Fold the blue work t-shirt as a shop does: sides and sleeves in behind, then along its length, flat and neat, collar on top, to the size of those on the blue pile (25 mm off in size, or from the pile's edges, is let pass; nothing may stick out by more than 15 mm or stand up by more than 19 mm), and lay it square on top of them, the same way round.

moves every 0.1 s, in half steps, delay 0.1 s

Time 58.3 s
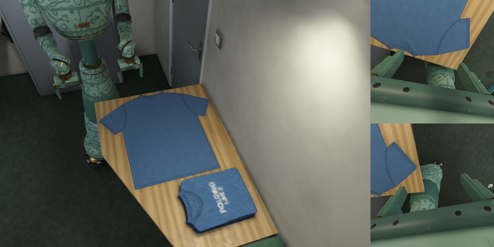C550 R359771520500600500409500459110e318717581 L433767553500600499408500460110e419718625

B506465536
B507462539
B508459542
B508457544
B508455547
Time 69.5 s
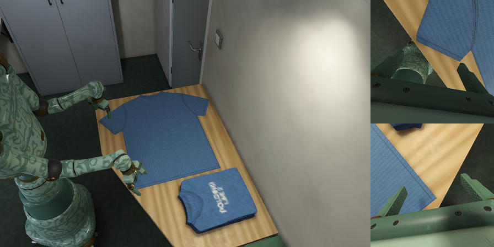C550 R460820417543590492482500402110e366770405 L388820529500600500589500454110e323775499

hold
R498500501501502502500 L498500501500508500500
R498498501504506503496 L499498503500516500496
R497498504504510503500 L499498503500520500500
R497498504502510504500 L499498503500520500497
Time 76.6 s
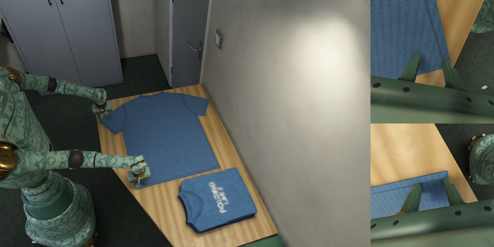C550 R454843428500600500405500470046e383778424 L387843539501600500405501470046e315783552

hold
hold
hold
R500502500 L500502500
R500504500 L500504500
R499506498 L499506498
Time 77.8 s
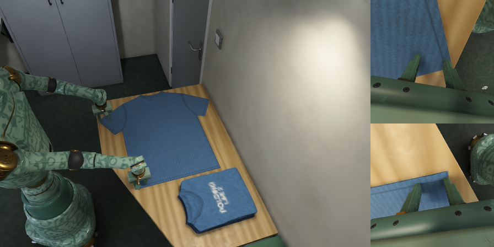C550 R454844428501600501405501470046e383779424 L387844539501600500405501470046e316783552

R497506499 L497504499
R497506499501500502500
R497506499501500502495 L500506500501500502496
hold
R497506499501500502496 L500504500500498500495
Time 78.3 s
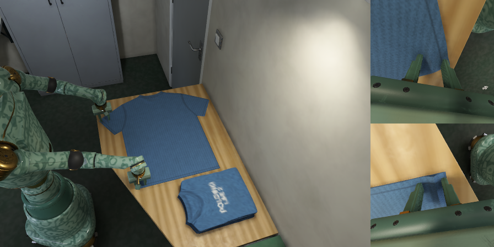C550 R455844428501600500405501470038e383779424 L387844539501600500404501470038e316783552

hold
R498506501498500501496 L497506499500500500496
hold
R497506499501500502496 L498504501500500500496
hold
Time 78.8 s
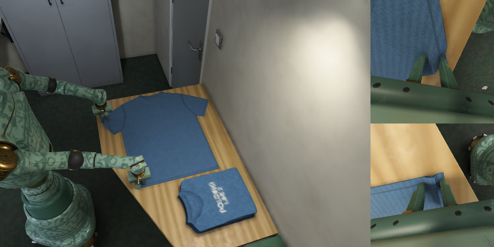C550 R455844428501600500405501470030e383779424 L387844539501600500405501470030e316783552

R497506499501500502495 L498506501501500502496
hold
R497506499498500501496 L498504501500500500495
hold
R497506499500500500496 L498506501500500500496
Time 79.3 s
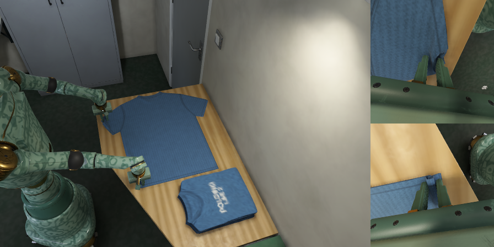C550 R455844428501600500405501470018e383779424 L387844539501600500405501470018e316783552

hold
R498506501501500502493 L498504501501500502493
R498506501499500503493 L500504500501500502493
L500506500
hold
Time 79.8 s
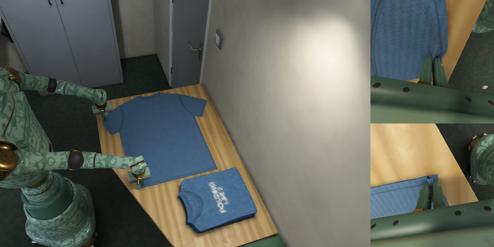C550 R454844428500600500405500470006e383779424 L387844539501600500404501470005e316783552

hold
L500504500500500500495
hold
hold
L497506499
hold
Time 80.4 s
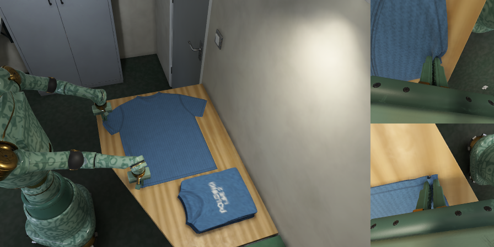C550 R454844428500600500405500470006e383778424 L387844539501600500404501470004e316783552

hold
hold
hold
L500504500
hold
L500506500
hold
hold
hold
L498504501
hold
hold
hold
L500506500
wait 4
L498504501
hold
hold
hold
L500506500
hold
hold
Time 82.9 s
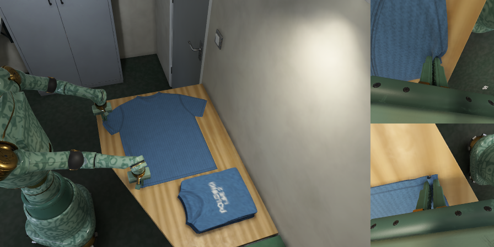C550 R454844428500600500405500470006e383778424 L387844539501600500404501470004e316783552

hold
hold
hold
L498504501
hold
hold
hold
L500506500
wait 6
R500508500 L498504501
hold
R497506499 L500506500
hold
hold
hold
hold
R500506500e499506489
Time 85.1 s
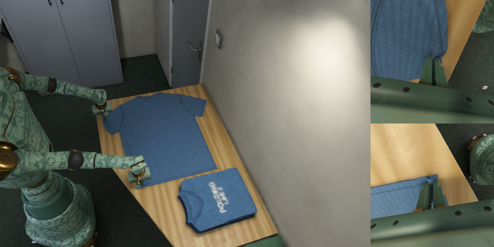C550 R454844428500600500405500470006e383779424 L387844539501600500404501470004e316783552

Re500518476
Re499524465
Re501522460
Re503520459
Re505518455
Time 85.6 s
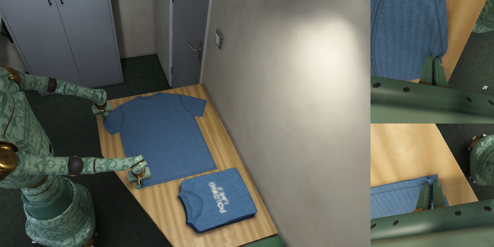C550 R454844428500600500405500470006e383782418 L387844539501600500404501470004e316783552

R500504500e507516455
Re509512454
Re509508458 L498504501
R499502498 L498502501
R497498499 L497498499
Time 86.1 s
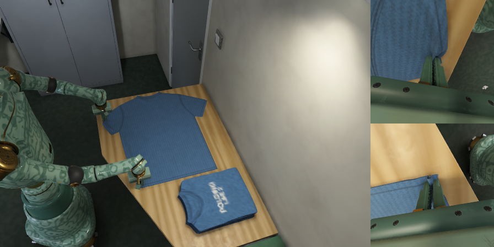C550 R454844428500600500405500470006e385786407 L387844539501600500404501470004e316783552

R497496499 L497492499
R495494498502500499495 L494490496
R492496497 L490494494500498500500
R489498496 L485498492
R490498494500498500500 L482498491
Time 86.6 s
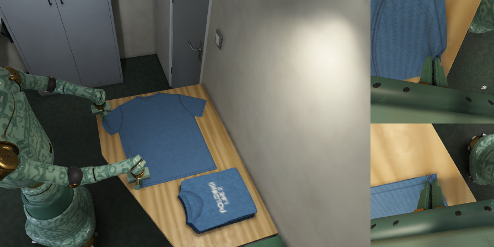C550 R453843427500600501405501470004e384787406 L386843538501600500405501469004e315783553

R489500492 L481498489499498503500
R488500493498498501500 L481500487
R486498493 L478500486500498500500
R485500492500498500500 L476498487500498500500
R484500490500498500500 L475498485
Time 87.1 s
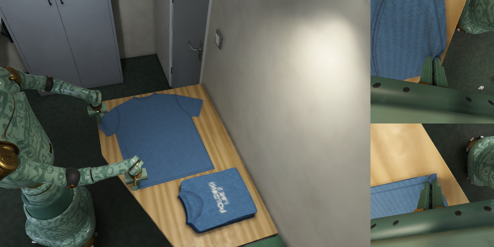C550 R450843426500600500405500468004e380790406 L381843535501600500405501468004e311783554

R484498490500496500500 L474498483500498500500
R484500490 L474500483500496500500
R484500490500498500500 L472500482
R482500491500498500500e487508491 L472498482498498501500
R482498491500496500500e488510488 L472498482499498503500
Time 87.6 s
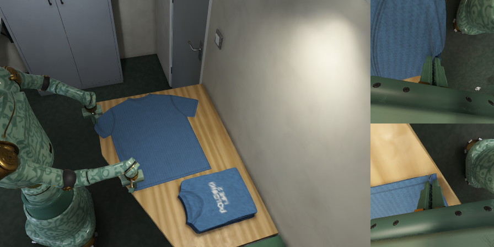C550 R446843423500600501406501466004e376793405 L374842530501600500406501466004e306783555

R481498489e486510489 L472498482501496502500
R481500489501498502500e486510493 L471500481
R481498489498496501500 L471498481500498500500
R482500491 L469498481498496501500
R482498491500496500500 L469498481
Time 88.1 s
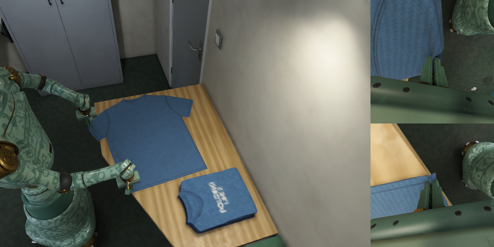C550 R441843420500600500407500463004e371796403 L366842525500600500407500463004e300782556

R481498489 L472498482500498500500
R481500489500498500500 L471498481500498500500
R482500491498498501500 L471500481501496502500
R482498491500496500500 L472500482e482504495
R484500490501496502500 L474498483e483504497
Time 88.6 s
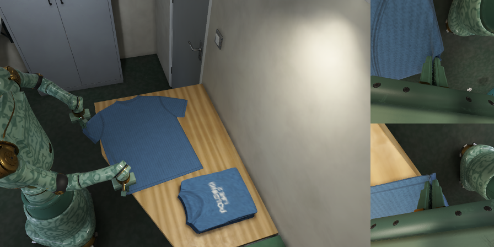C550 R436843418500600500408500461004e366798403 L358842520500600500408500460004e295781557

R484500490 L474498483498498501500e484500499
R485498492500498500500 L475498485498496501500
R485498492 L475498485
R485500492500496500500 L475500485501498502500
R488500493 L478500486
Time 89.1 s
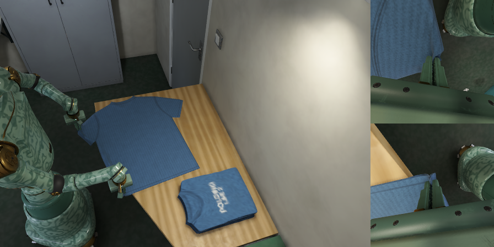C550 R432843415500600500409500459004e362800402 L352841516500600499409500458004e291781556

R488500493 L481498489500498500500
R490500494498498501500 L484498490
R491498495 L484500490500498500500
R491498495500498500500 L487500491
hold
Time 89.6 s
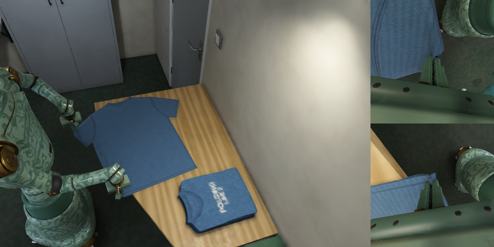C550 R430842414500600500410500457004e359801402 L347841513500600500410500456004e288781556

hold
hold
hold
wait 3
R503492501 L502474504
R504484503 L507450506
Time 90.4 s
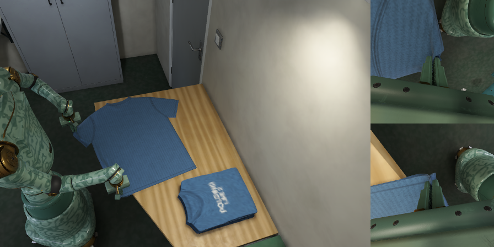C550 R429842413500600500410500457004e359801402 L346841513500600500410500456004e288781556

R505480502 L512442507
R505482502 L518448509
R508484503e512496506 L523450511
R509484505e513496505 L526452512
R509484505 L531454514
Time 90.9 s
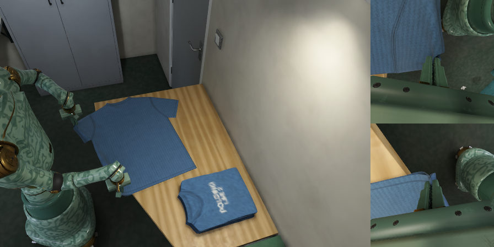C550 R431838414500600500410500457004e361800405 L351826516500600500410500457004e293776561

R509484505 L535456517
R512486506 L537458518
R512488506 L541460521e537488507
R513488505 L545464521
R513488505499500503500 L548468522499500503500
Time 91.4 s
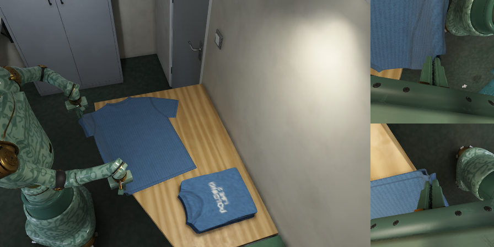C550 R434834416500600500410500457004e364798407 L361815521500600500410500457004e303772564

R514490507498500505500 L551472524498500505500
R515492508496500506500 L552474526496498506500
R515494508495500509500 L554478525496498506500
R515494508495500509500 L555482527495500509500
R514494507494498512500 L556488529494500512500e551492487
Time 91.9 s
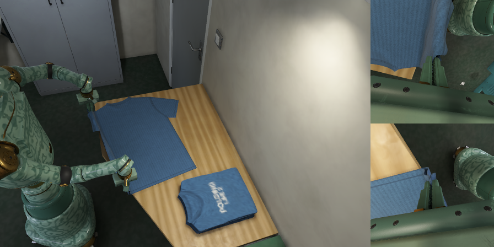C550 R438832418494600497410493457004e370794411 L375808527494600497410493456004e316768565

R514496507493498514500 L558492528493500512500
R517498508493500514500 L557496526493500512500
R515498508493500514500 L557500526493500514500
R514498507493500514500 L557504526493500514500
R514500507492500515500 L556510529493500514500e563480475
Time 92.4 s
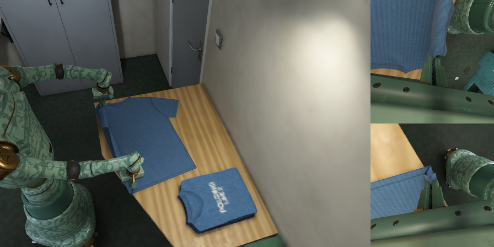C550 R442831420481598491412479457004e381786413 L391807535480597490412478458004e331764560

R514504507492500517500 L555514527493498514500e565478469
R515504508492500517500 L552518526493498514500e569476459
R514504511494498516500 L551520524493500514500e574478445
R512504506493500514500 L546522523495500513500e576478431
R504504500495500509500 L526518512497500508500
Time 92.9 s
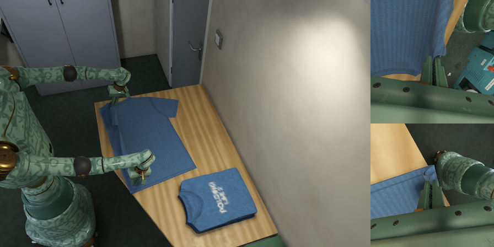C550 R446833422466593484417462459004e394774412 L406812542465592483417461460003e350758550

hold
hold
hold
hold
hold
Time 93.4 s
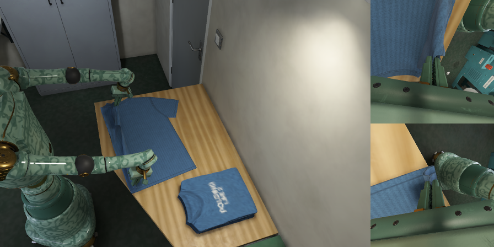C550 R447833422464591482418460460004e399769411 L408813543464591482418460460003e356756543

hold
L498498501
hold
hold
hold
hold
